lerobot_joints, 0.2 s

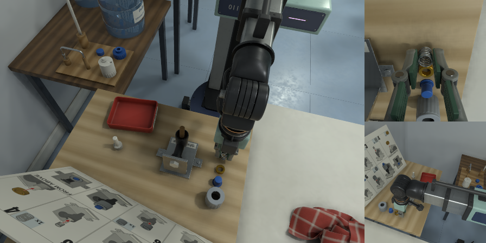R joints -1 85 58 58 0 -85 1, 624 7 34, 0 0 -100, 0 100 0, 19. Torso joints 639. Camera 922 -32 617, -52 -13 -84, -28 96 2
{"j1.pos": -0.8, "j2.pos": 85.2, "j3.pos": 58.0, "j4.pos": 58.0, "j5.pos": -0.1, "j6.pos": -85.1, "j7.pos": 0.9, "grip.pos": 20, "t1.pos": 639.3}

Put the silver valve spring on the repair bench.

{"j1.pos": -0.8, "j2.pos": 84.6, "j3.pos": 58.2, "j4.pos": 58.2, "j5.pos": -0.1, "j6.pos": -84.4, "j7.pos": 0.9, "grip.pos": 18, "t1.pos": 639.3}
